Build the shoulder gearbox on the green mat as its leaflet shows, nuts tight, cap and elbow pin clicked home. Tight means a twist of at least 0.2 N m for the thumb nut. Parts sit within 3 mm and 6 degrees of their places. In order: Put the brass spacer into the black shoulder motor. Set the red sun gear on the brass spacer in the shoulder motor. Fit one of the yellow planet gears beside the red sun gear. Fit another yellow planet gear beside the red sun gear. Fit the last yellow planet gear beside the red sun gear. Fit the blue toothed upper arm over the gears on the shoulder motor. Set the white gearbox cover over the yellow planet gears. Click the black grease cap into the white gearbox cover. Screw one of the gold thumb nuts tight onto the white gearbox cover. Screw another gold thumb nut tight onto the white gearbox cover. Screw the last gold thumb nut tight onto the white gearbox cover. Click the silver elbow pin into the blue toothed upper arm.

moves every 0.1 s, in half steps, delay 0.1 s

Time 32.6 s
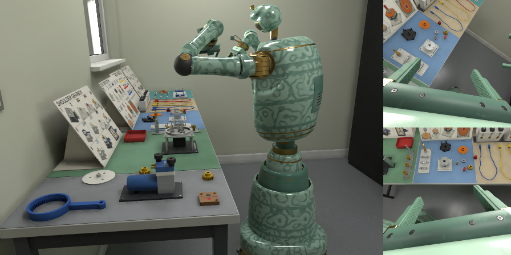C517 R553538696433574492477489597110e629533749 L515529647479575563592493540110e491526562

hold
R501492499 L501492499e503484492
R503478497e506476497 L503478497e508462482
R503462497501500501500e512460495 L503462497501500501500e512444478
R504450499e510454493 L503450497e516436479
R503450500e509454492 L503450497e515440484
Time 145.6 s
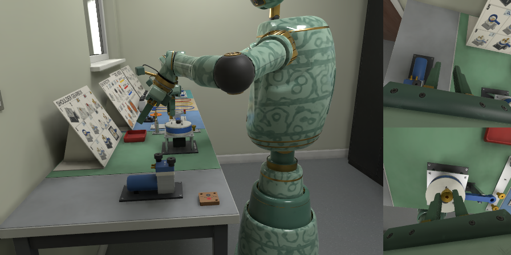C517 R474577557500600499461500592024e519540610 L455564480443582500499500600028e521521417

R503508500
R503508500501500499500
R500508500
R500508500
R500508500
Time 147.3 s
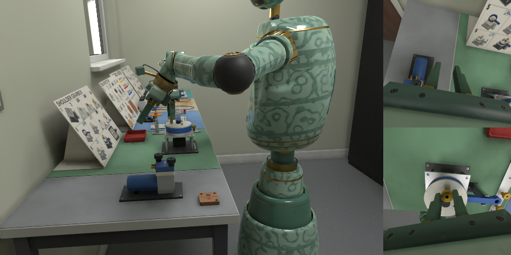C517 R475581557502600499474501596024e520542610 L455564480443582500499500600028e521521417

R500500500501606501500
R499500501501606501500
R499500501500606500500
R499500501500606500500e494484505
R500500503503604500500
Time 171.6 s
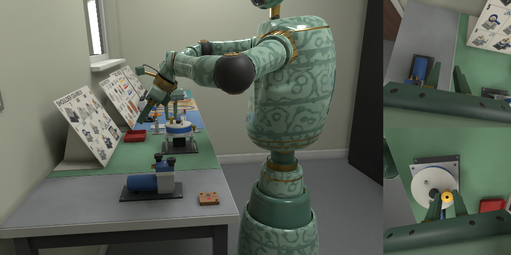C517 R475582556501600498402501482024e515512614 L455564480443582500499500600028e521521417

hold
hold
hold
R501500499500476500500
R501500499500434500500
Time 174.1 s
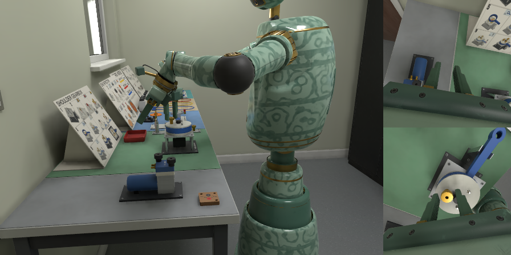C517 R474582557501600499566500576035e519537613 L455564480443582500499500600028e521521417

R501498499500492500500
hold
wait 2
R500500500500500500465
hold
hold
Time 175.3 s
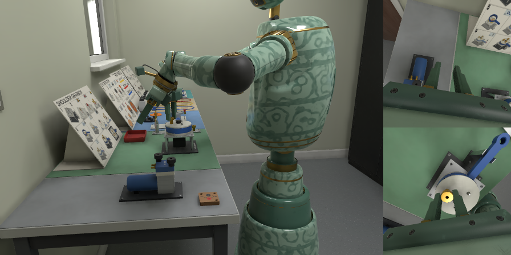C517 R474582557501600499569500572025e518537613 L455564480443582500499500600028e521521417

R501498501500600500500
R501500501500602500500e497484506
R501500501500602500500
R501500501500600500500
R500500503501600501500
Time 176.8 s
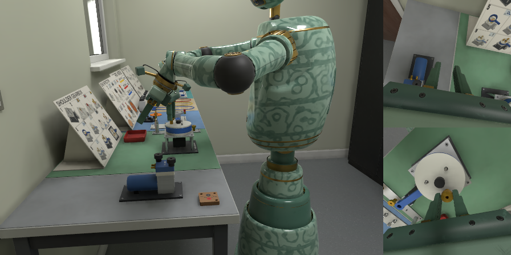C517 R475582556501600498464499407025e515519615 L455564480443582500499500600028e521521417

R498500504501528499500
R498500504501510499500
hold
hold
R498500504501516501500
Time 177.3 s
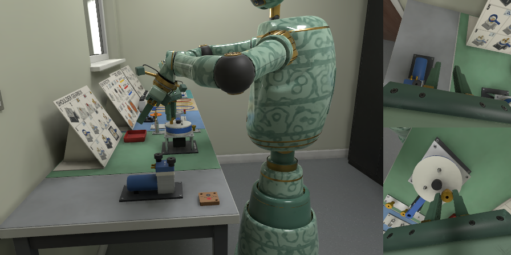C517 R475582556502600499444500417025e515518615 L455564480443582500499500600028e521521417

R500500503501530501500
R501500504501522501500
hold
hold
hold
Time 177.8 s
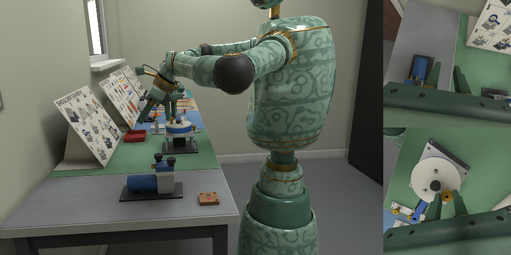C517 R474582556501600499433499426025e515517615 L455564480443582500499500600028e521521417

R501500501500516500500
R501500501500530500500
R501500501500522500500
hold
hold
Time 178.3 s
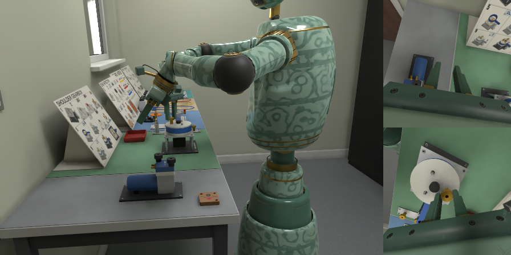C517 R474582556501600499423500436024e515516615 L455564480443582500499500600028e521521417

R501500501501518499500
R501500501501530499500
R500500500500522500500
hold
hold
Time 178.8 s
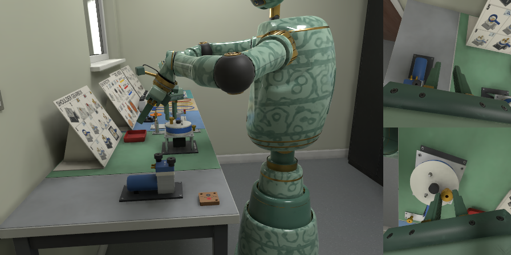C517 R474582557501600499415500447024e515515615 L455564480443582500499500600028e521521417

hold
R500500500501502501511
hold
R500498500500502500500
hold
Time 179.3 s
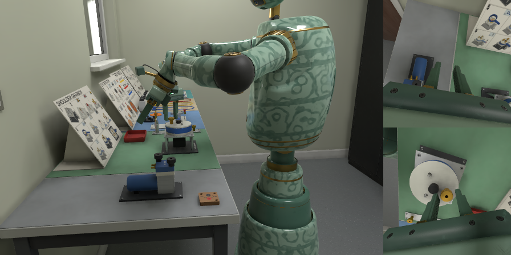C517 R474582556501600499414500448035e515514614 L455564480443582500499500600028e521521417

hold
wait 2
R501480504500498500509e501496507
R502460511500488500500
R506462533500460500500
R509476554500430500500
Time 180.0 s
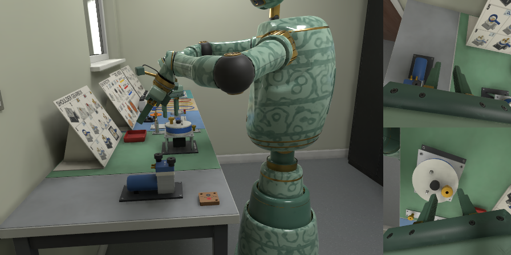C517 R474577558501600499416500445044e515513616 L455564480443582500499500600028e521521417

R510482570501414499500
R511484577501408499500
R511486577500408497500
R511490577501406499500e529526560
R510496575501406499500e531532553
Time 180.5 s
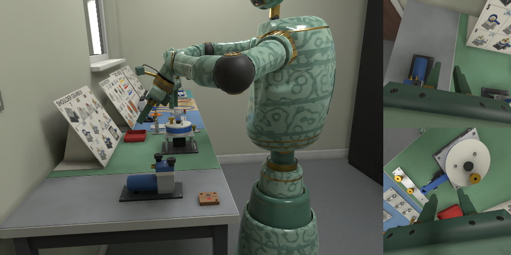C517 R477572576500600499480499402044e521515633 L455564480443582500499500600028e521521417

R509504571503406497500e531534545
R509512565503406497500
R511524561501406499500
R509536560501408499500
R509546560501408499500
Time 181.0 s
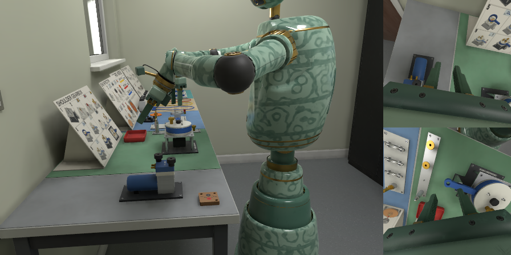C517 R480575597500600500571500430044e532527648 L455564480443582500499500600028e521521417

R508556555499406499500
R508562553500406500500e540562517
R508562550500408500500e538558511
R508556544500414500500e535548508
R507542534501434501500
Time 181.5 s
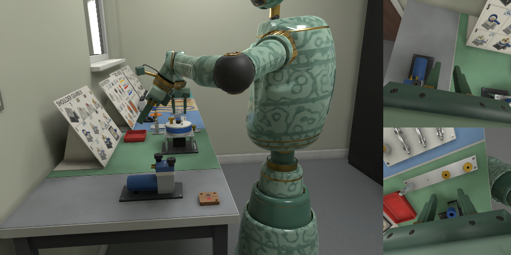C517 R482590610500600499600500502044e541540652 L455564480443582500499500600028e521521417

R505528523501456501500
R501514510500478500500
R501504501500492500500
hold
hold
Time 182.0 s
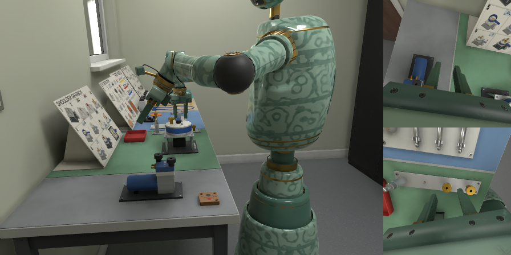C517 R483597616500600499592500539044e545545653 L455564480443582500499500600028e521521417

R500518500500502500500
R500538500
R501542499
R501536499500500500500
R500530500
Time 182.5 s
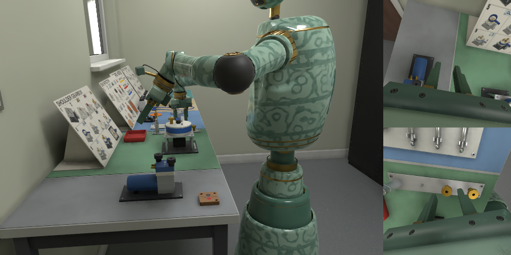C517 R483603616500600499593500538044e546548651 L455564480443582500499500600028e521521417

R501524499
R500512500
R501504499
hold
hold
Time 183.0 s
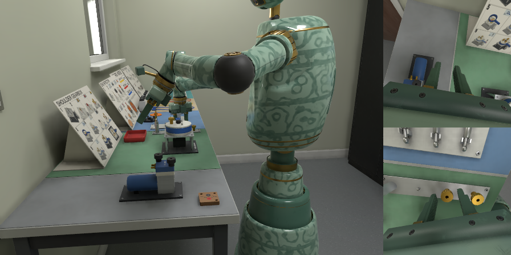C517 R483609616500600500593500538044e546551650 L455564480443582500499500600028e521521417

R500498500500500500460
R500498500500500500460
R500500500500500500474
hold
hold
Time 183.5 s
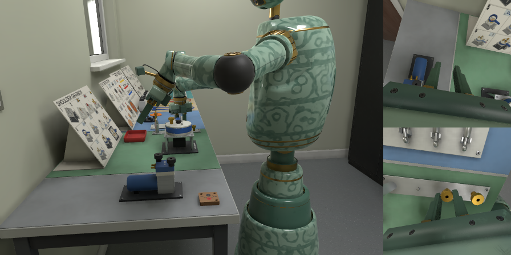C517 R483609616500600500593500538024e546551650 L455564480443582500499500600028e521521417

hold
R501476501
R501452499500498500500
R500438489500490500500
R501430475500476500500
R501418458501460499500
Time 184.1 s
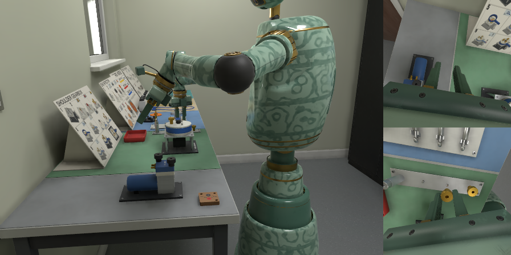C517 R483598614500600500590500543024e545547651 L455564480443582500499500600028e521521417

R503408445500448497500
R504406436499444499500
R504408431500444500500
R504418422501442499500
R504434414500436497500e451470450
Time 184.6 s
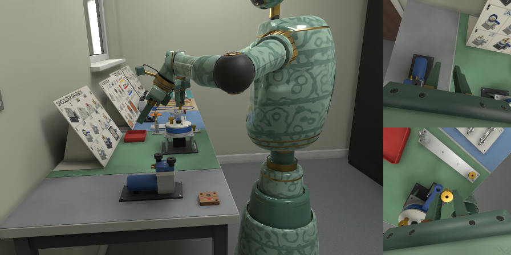C517 R484574597500600500558500581024e535535648 L455564480443582500499500600028e521521417

R505460405499436499500e455490438
R506486401500436500500e461506429
R506506396500436500500e467522421
R508524391499440501500e475536414
R508534397499444501500e486546412
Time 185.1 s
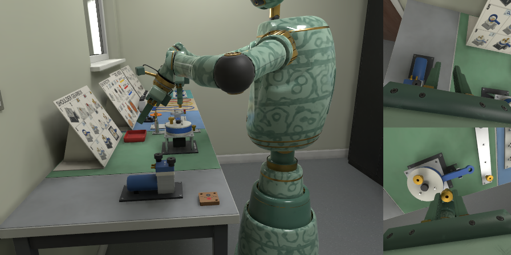C517 R485569570501600501500499600024e522533630 L455564480443582500499500600028e521521417

R507540408499448501500
R505534429499460501500
R505524452499472501500
R504512477499486501500e501510483
hold
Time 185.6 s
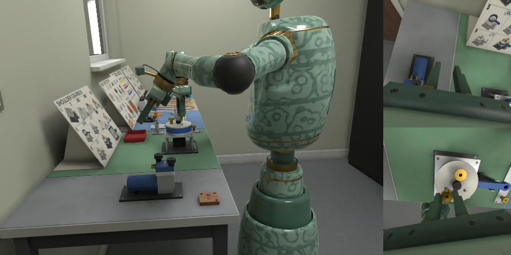C517 R486577551501600500463500593024e520543610 L455564480443582500499500600028e521521417

hold
hold
hold
R500500500
R501502501499500499500
R503506500
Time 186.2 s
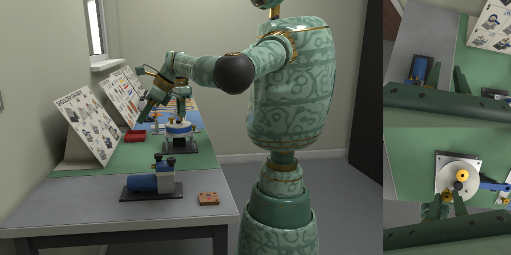C517 R485578551500600500462500593024e520543610 L455564480443582500499500600028e521521417

R503508500499498499500
R501508501
R501508501
R501508501
R503510500
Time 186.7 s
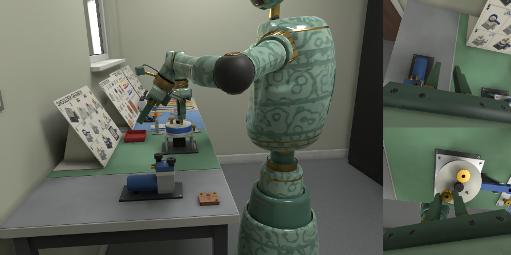C517 R486580551501600499461502592024e521545610 L455564480443582500499500600028e521521417

R503510500
R500508500
R500500500
hold
hold
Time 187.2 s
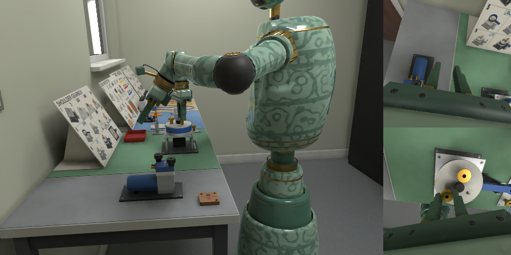C517 R486581551501600499462501592024e522546610 L455564480443582500499500600028e521521417

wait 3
R499500499500542500500
R497500500500586500500
R499500501501600499500
R499500501501600499500e491476508
R499500501501602501500
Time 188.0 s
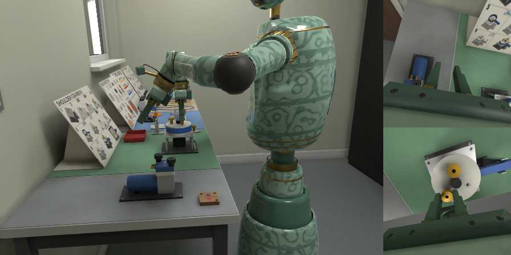C517 R486581551502600499521501598024e520541612 L455564480443582500499500600028e521521417

R499500501501602501500
R499500501503600500500
R499500501503600500500
R498500504501602499500e494478505
R498500504501602499500
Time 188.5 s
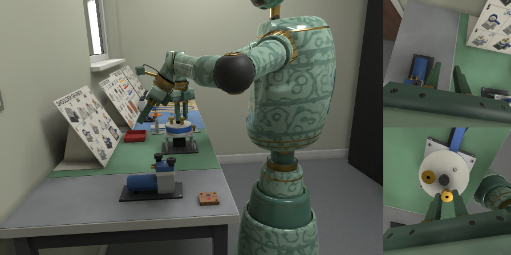C517 R486581550501600499592499539024e518534615 L455564480443582500499500600028e521521417

R498500504503602500500
R498500504503602500500
R498500504501600499500
R501500504501600499500
R501500504501602499500
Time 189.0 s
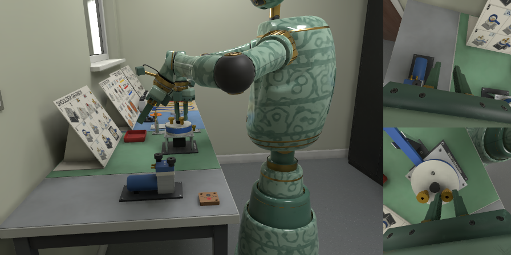C517 R486581550501600499590498456024e516527616 L455564480443582500499500600028e521521417

R501500504501602499500e496478501
R501500504501602499500
R501500504501602499500
R501502504501600499500
R501502504501600499500
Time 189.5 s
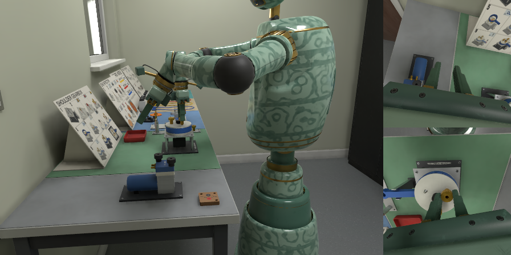C517 R486581550501600498505498400024e515518616 L455564480443582500499500600028e521521417

R501502504503602500500
R501502504503602500500
R501502504503600500500
R501502504503594500500
R501502504501558499500
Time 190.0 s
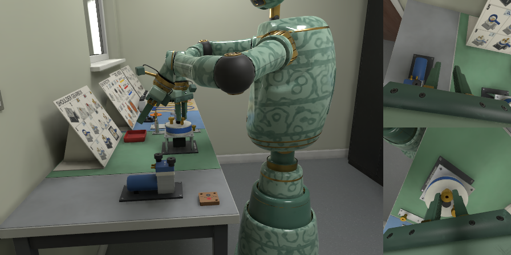C517 R486581550501600498428500431024e514511615 L455564480443582500499500600028e521521417

R501502504501520499511
hold
R500500503
hold
R501498499500492500500
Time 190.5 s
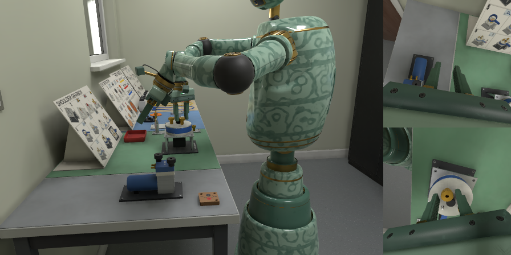C517 R486581551502600499412501452035e514509614 L455564480443582500499500600028e521521417

R501498499500454500500e500520503
R501500499500414500500
R500500500500396500500
R500498500500392500500
R501500499499392499500
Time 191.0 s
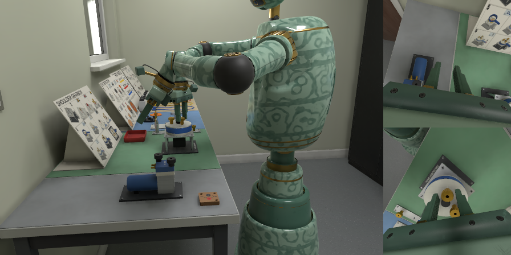C517 R486581551502600499450500413035e515514615 L455564480443582500499500600028e521521417

R503500500499392499500
R501500501499392501500e506536503
R501500499499392501500
R501500499500392500500
R500500500500392500500
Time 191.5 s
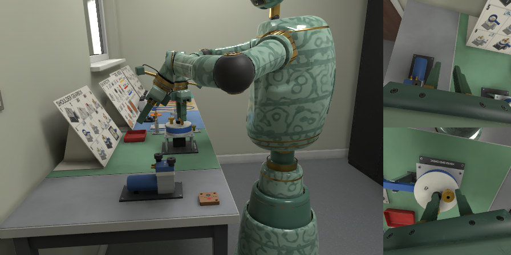C517 R486581551502600499550498413035e516523616 L455564480443582500499500600028e521521417

R500498500500392500500e506532497
R500498500500392500500
R501500499499392501500
R501500499499392501500
R503498500500392500500e507530493
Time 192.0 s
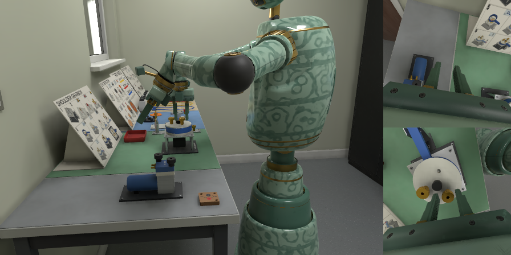C517 R486581551502600499600499509035e518532615 L455564480443582500499500600028e521521417

R503498500500392500500
R501500499500392500500
R501500499499392501500
R500500500499392501500e510532490
R500498500500394500500
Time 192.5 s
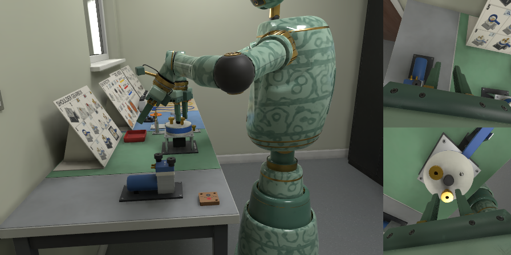C517 R486581551502600499551500586035e519538613 L455564480443582500499500600028e521521417

R500498500500394500500
R501498499499392501500e512530486
R501500499499392501500
R501500501500392500500e504514493
R501500501500392500500e500502500
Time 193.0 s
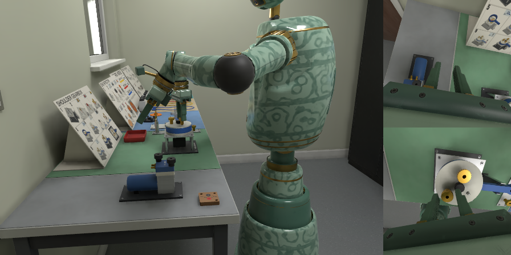C517 R486581551501600499452502588035e522546609 L455564480443582500499500600028e521521417

R500500500500392500500
R501498499497392500500
R501498499497400500500
R500500500500438500500
hold
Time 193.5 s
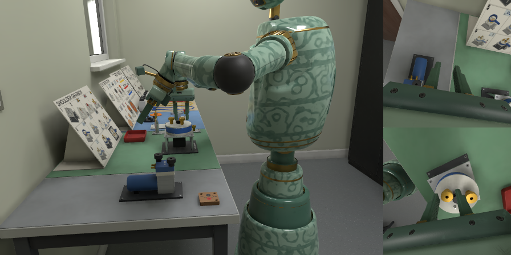C517 R486581551502600499400502506035e523550607 L455564480443582500499500600028e521521417

R501500501500498500500
R501498501
R501498501500500500465
hold
R500500500
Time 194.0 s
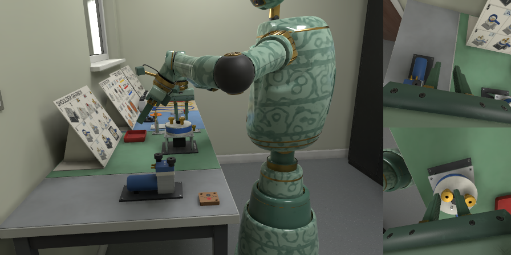C517 R486581551502600499400502496025e524550607 L455564480443582500499500600028e521521417

hold
R500500500501508501500
R500500500501544501500
R500500500500582500500
R500500500500598500500
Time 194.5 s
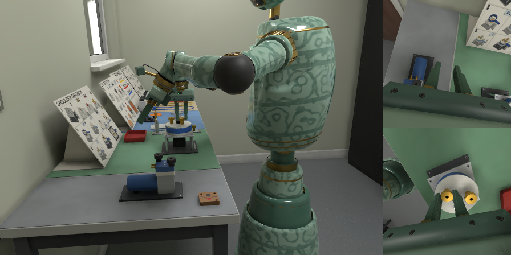C517 R486581551501600499402502520024e523549608 L455564480443582500499500600028e521521417

R500500500501602499500
R500500500501602499500e491476511
R500500500501602499500
R500500500500602500500
R500500500501602501500
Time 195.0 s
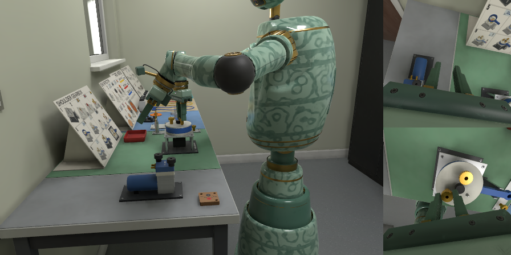C517 R486581551502600499461502592024e520542612 L455564480443582500499500600028e521521417

R501500501503602500500
R500502503501602499500e493478507
R500502503501602499500
R500502503503602500500
R500502503503602500500
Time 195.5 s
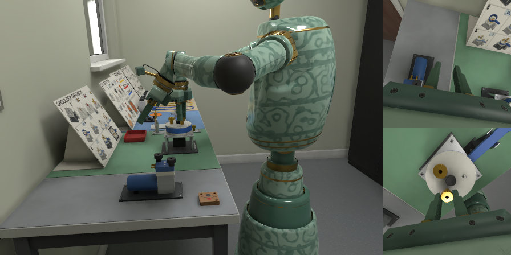C517 R486581551501600498555500583024e518534615 L455564480443582500499500600028e521521417

R500502503501602499500
R500502503501602499500e496478501
R500502503503602500500
R500502503503602500500
R500502503501602499500
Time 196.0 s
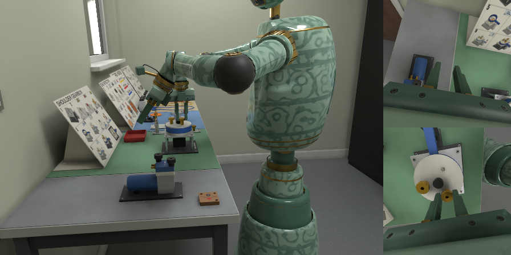C517 R486581550501600499600499491024e516525616 L455564480443582500499500600028e521521417

R500502503501602499500
R500502503501602499500
R498502504501602499500
R498502504501602499500
R498502504501602499500
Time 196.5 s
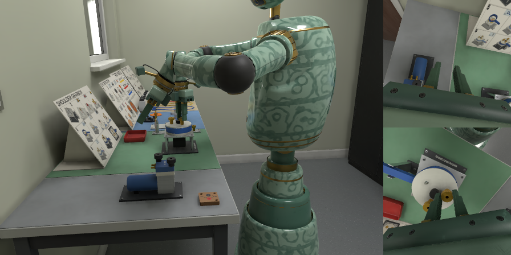C517 R486581550501600499556498417024e515519616 L455564480443582500499500600028e521521417

R498502504503602500500
R498502504503602500500
R500502506503602500500
R500502506503600500500
R500502506503600500500e499476493
